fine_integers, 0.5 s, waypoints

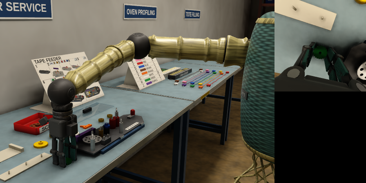R 815 109 19, 0 0 -100, -46 -89 0, 41. Base. Camera 550 985 488, 3 -97 -25, -100 -3 2
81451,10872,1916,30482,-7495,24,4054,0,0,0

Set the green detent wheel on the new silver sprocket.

81517,10863,3180,30467,-7496,13,2781,-2,0,-2
